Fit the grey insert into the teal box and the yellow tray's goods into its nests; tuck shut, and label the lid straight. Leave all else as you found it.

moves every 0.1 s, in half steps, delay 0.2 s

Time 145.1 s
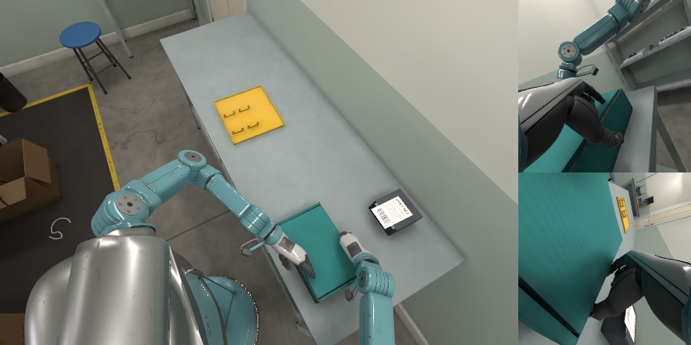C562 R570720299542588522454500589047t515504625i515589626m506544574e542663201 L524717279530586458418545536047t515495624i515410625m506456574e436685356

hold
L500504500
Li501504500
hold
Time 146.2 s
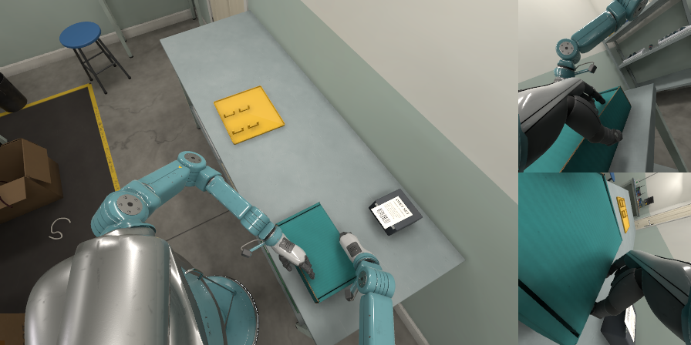C562 R570720298542588522454500589038t515510625i515582626m506544574e542663201 L524719279530586458419546536040t515489624i515412625m506456574e435686355

Rt500504500i500498500 Lt500492500i500511500
Rt501506499i501489498m500500499 Lt500492500
Rt500501500i500497500m499500500 Lt500491500
Rt500505499i500496499m500500499 Lt500490500i500511500
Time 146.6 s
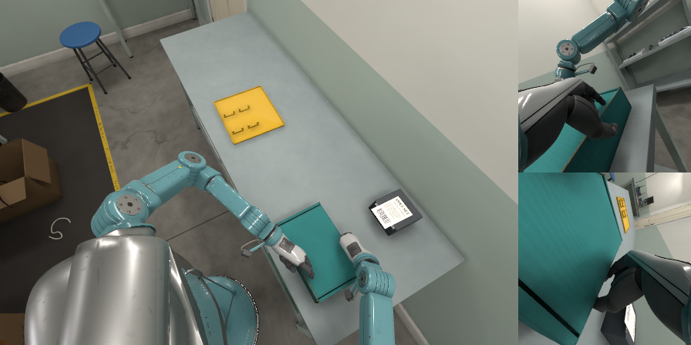C562 R570720298542588522454500589023t515520625i516573626m506544574e542663201 L524718278530586458419546536027t515477625i515414626m506456574e435686355

Rt501514497i501489497m500500498 Lt500497500
Rt500501500i499502500m500500501 Lt500497500i501499500
Rm500500501 Lt500497499i501503500
Lt502486495i502515499m500500497
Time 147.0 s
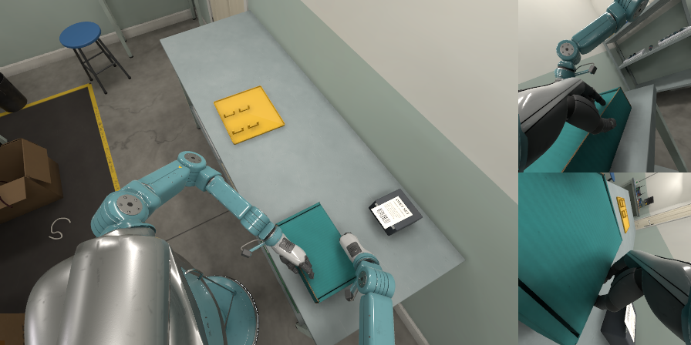C562 R570720298542588522454500589012t516527624i516565624m506544573e542663201 L524718278530586458419546536017t515467625i514415626m506456574e435686355

Lt503476489i503530495
Lt503472486i503538492m500500497
Rt500499500 Lt502480489i503534492m500500497
Lt500482491i503531490m500500497
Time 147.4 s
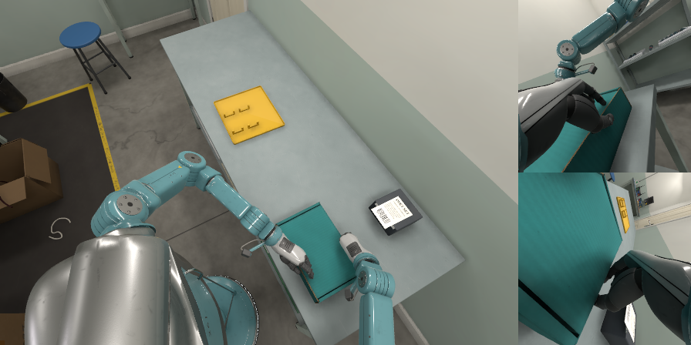C562 R570720298542588522454500589018t515524624i515570625m506543574e542663201 L524718278530585458419546536003t517455620i516418625m506456572e435686355

Li503528491m500500497
R503494501 L500512506m500500497
R505486502 L500508506t499487493m500500497
R508474504 L500500506m500500497e508488506
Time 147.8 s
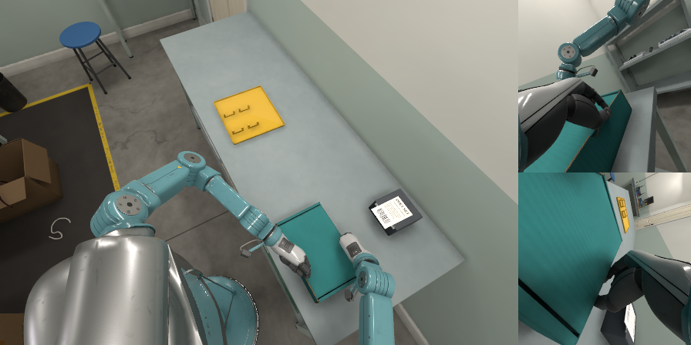C562 R570720298542588522454500589018t515523624i515570625m506543574e541663201 L524717278531585457420548536000t520445617i516431624m506456568e435686355

R510466505501502502500 L500492506m500500497
R511462507501506504500 L502482506i503520493
R514460510503512508500 L501476504t498488493i504521492m500499498
R513466513502518512500 L501478502t498492494i504520492
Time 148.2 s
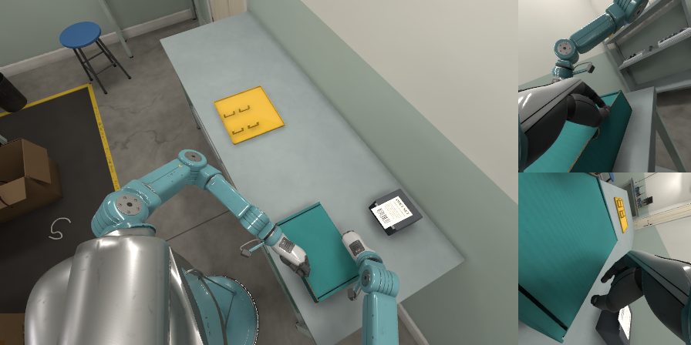C562 R571715299541588522455499589018t515523624i515570625m506543574e542661201 L523716278530586458419546536000t521443617i515436623m506456564e436685356

R513474513503522516500 L500486500t494522508i499494503m500501511
R510486509504516511500 L500492500i499499503
Lt495517506i499501502
Lt499494497i501511496m500499501
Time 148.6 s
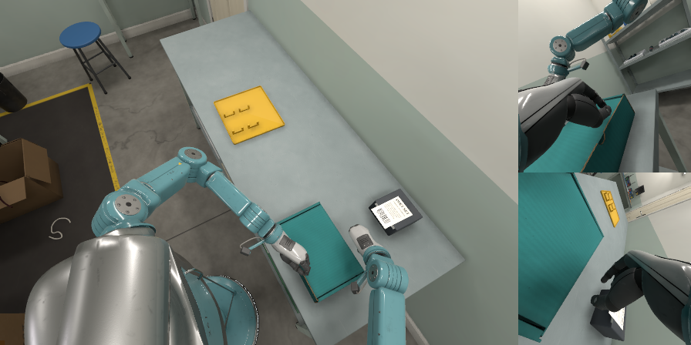C562 R574708301536591519466494594018t515523624i515570625m506543574e543658204 L523712279529586459418545536000t521446618i517438624m506456565e437683357

R500500500 Lt499503501i500505500m500500501
R499500498 Lt499505501m500500501
hold
R503496501502508506500
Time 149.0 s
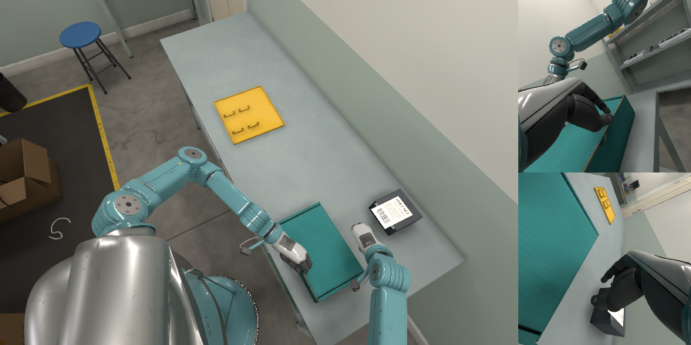C562 R574707302535592519469493595018t515523624i515570625m506543574e543658204 L523712279529586459418545536000t516458622i516443624m506456573e437683357

R509490507505520515500
R515484514509528520500
R515484514511530519500
R515486514511530519500
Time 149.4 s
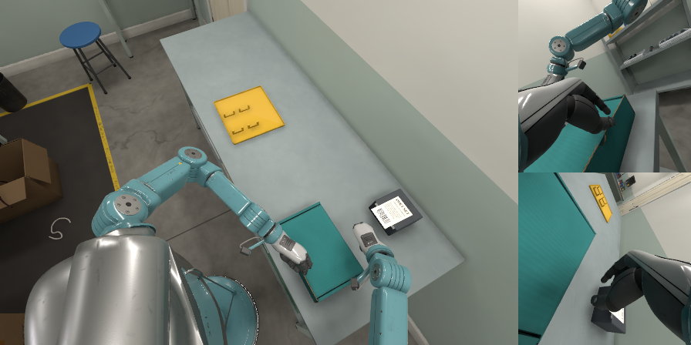C562 R575706302532593518475490596018t515523624i515570625m506543574e543658204 L523711279529586459418545536001t515465624i516441626m506457574e437683357

R515486514514530521500
R515488514515530520500
R515490512517530518500
R515490512519530517500
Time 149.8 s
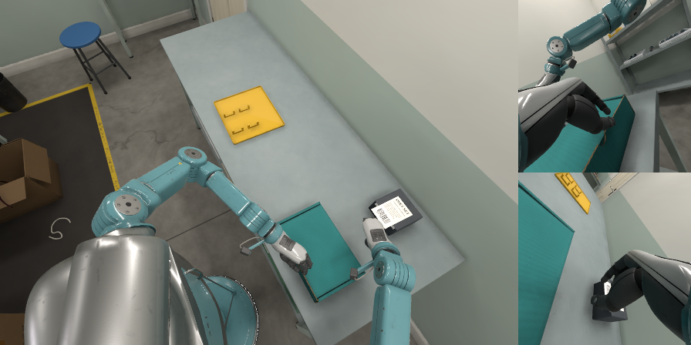C562 R578703305522595520499479598018t515523624i515570625m506543574e542658206 L523712279529586459418545536001t515465624i516441626m506457574e437683357

R515490514518530515500
R515490514520530514500
R515490514522530514500
R515492512523530511500
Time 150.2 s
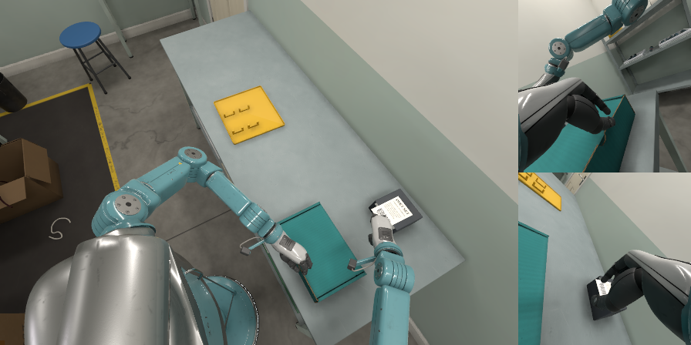C562 R581701308515595528523469592018t515523624i515570625m506543574e542659205 L523712279529586459418545536001t515465624i516441626m506457574e437683357

R515492512523528511500
R513496513524528509500
R513496514525528506500
R513496514525530506500
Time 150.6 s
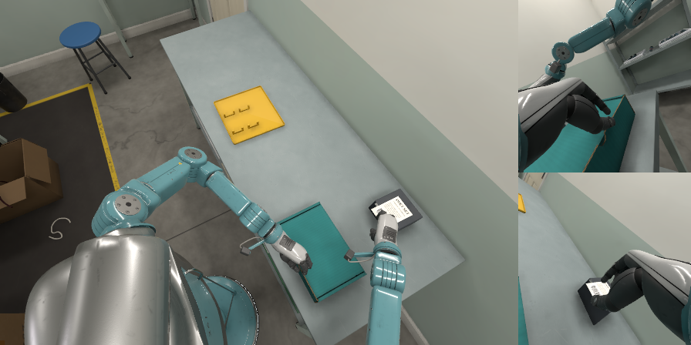C562 R584699311514591540544458579018t515523624i515570625m506543574e541664205 L523712279529586458418545536001t515465624i516441626m506457574e437683357

R514496516527530504500
R516498516527528499500
R515502514527528497500
R513508513524526496500
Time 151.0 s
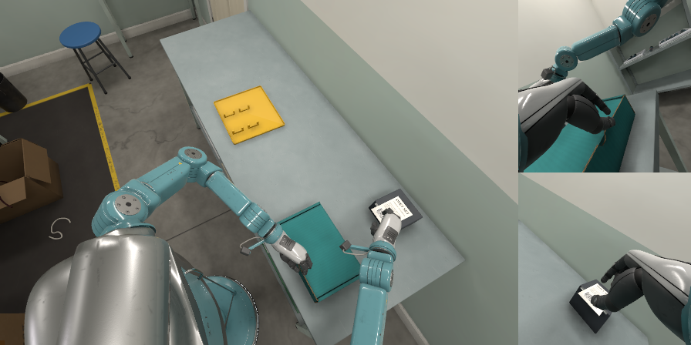C562 R587697315520583552561448560018t515523624i515570625m506543574e536675207 L524712279529586459418545536001t515465624i516441626m506457574e437683357

R510516511520522495500e450548534
R510522509516516497500e459534529
R506524504509512497500
R501520502
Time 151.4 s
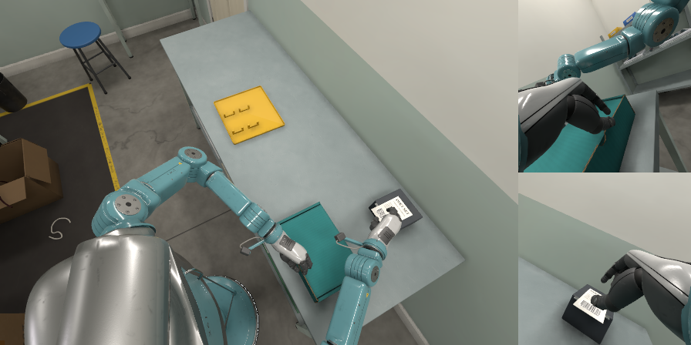C562 R590699318531573561569438538018t515523624i515570625m506543574e526686214 L523712279529586459418545536001t515465624i516441626m506457574e437683357

R499512503
hold
hold
hold
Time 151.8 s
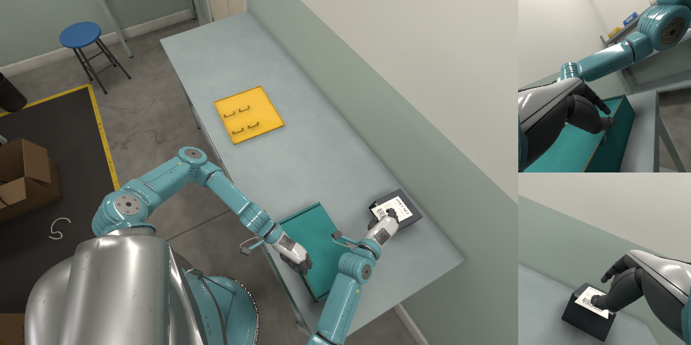C562 R591702318536569562570436532018t515523624i515570625m506543574e521690217 L523711279529586459418545536001t515465624i516441626m506457574e437683357

R500506500
R503512501
R504524501
R504532501
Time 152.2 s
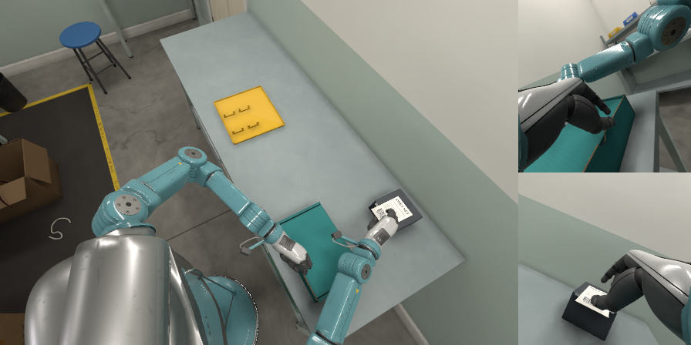C562 R591704318536570562570436532018t515523624i515570625m506543574e521690217 L523712279529586459418545536001t515465624i516441626m506457574e437683357

R507536502
R510534505
R515526506502502499500
R517516507
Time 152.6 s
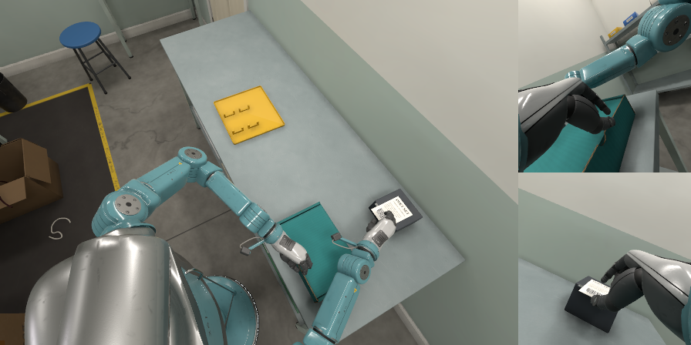C562 R592710319536570562570436532018t515523624i515570625m506543574e519691220 L523712279529586459418545536001t515465624i516441626m506457574e437683357

R515508507500500500500
R515502507e513478513
R512500504
R510500503
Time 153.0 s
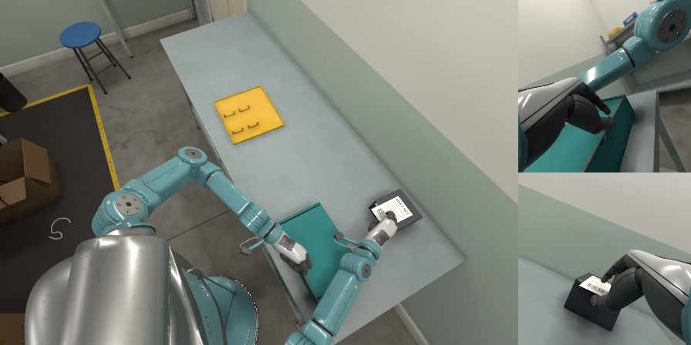C562 R595713320536569563570435531018t515523624i515570625m506543574e517689225 L523712279529586459418545536001t515465624i516441626m506457574e437683357

hold
hold
hold
Rt500503500i500498500
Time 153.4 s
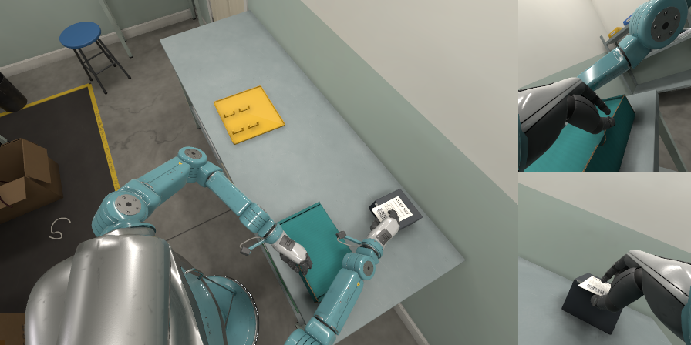C562 R597713321536569563570435531018t515523624i515570625m506543574e519686227 L523712279529586458418545536001t515465624i516441626m506457574e437683357

Rt500505500i500496500
R500498500i500496500
Rt500504500i500496500
Rt500504500i500496500
